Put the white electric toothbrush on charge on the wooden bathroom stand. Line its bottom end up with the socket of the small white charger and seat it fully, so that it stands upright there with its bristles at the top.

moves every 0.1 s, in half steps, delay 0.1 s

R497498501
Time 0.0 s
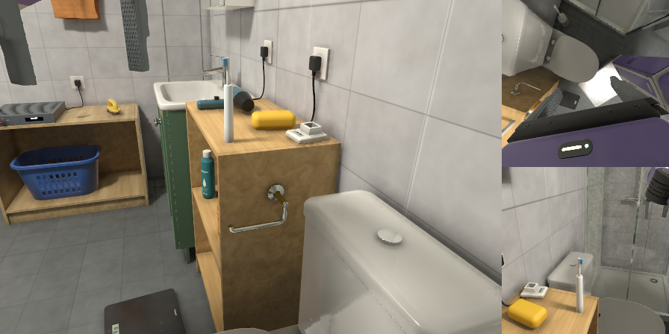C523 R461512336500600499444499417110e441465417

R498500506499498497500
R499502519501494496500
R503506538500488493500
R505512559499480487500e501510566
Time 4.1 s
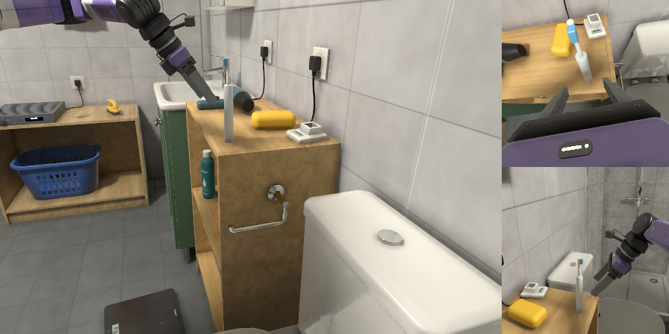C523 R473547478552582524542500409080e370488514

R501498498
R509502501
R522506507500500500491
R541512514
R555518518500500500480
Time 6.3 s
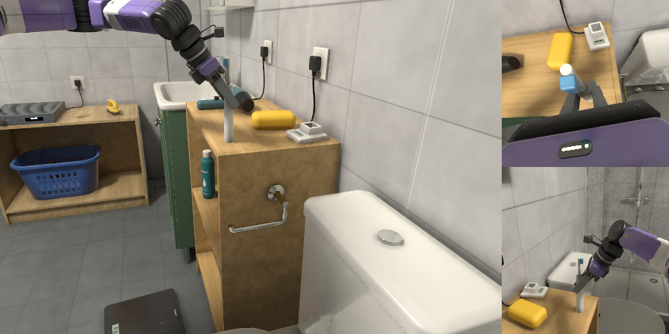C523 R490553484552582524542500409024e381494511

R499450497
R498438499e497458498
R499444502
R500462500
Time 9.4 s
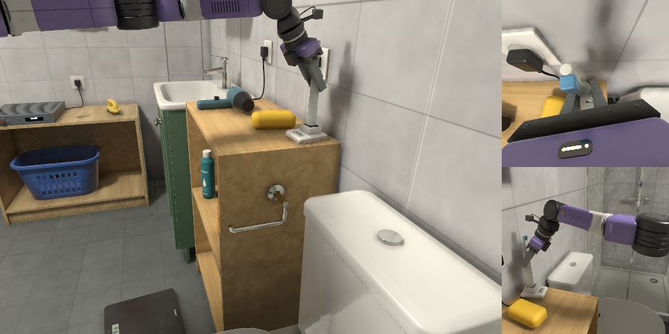C523 R551542492550582528550500413024e432491472

R498496499
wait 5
R496494499
hold
R496494499
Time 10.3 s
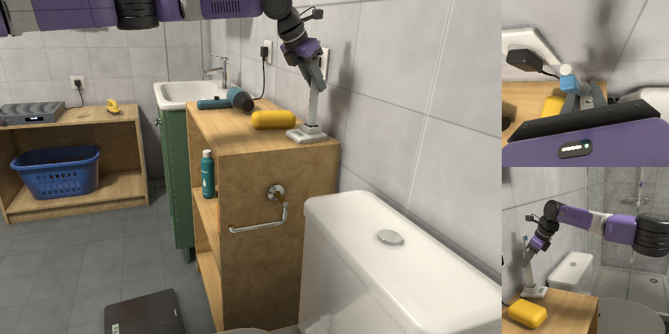C523 R551542492550582528550500413024e432491472

hold
hold
hold
R497500501
R497504498
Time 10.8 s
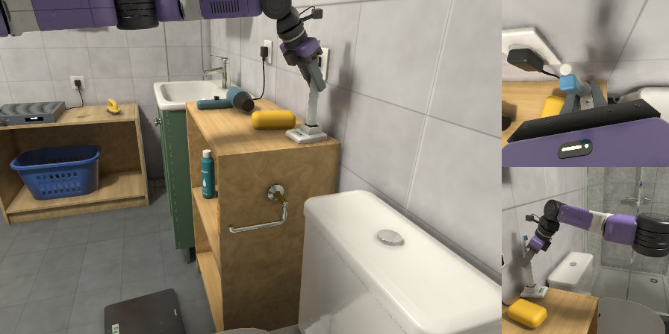C523 R550542492550582528550500413024e431491472

R497506498
R498506499
R497506501
R497506498
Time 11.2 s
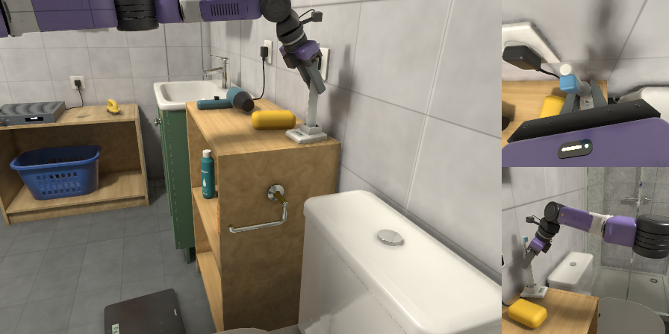C523 R550544492550582528550500413024e431492472

R497506498
R498506499
R497506501
R498506499
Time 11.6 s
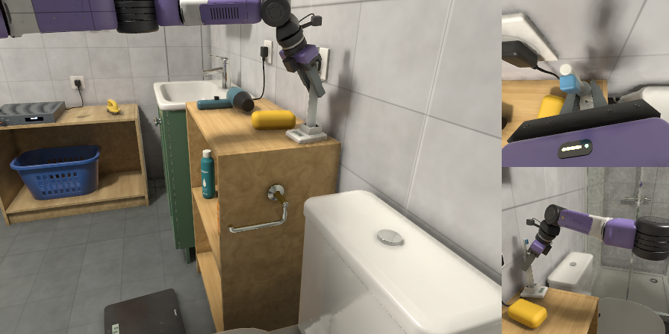C523 R550546492550582528550500413024e431493473

R498506499
R498504499
R497504498
R498496499
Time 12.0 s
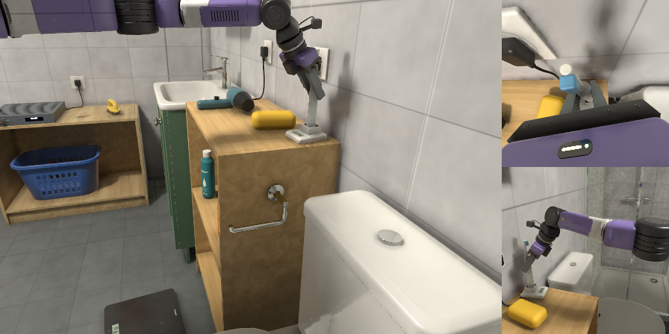C523 R550548492550582529550500413024e431494473

hold
hold
hold
hold
